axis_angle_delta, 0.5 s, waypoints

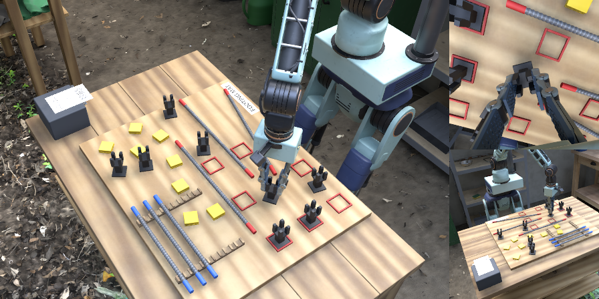R 481 194 923, 0 0 -100, 56 -83 0, 27. Base. Camera 1027 765 1893, -39 -55 -73, -82 57 0

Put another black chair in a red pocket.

position: -2.6 2.2 5.2; rotation: 0.01 -0.01 -1.00 6.2; gripper: 0.0
base: 0.0 0.0 0.0
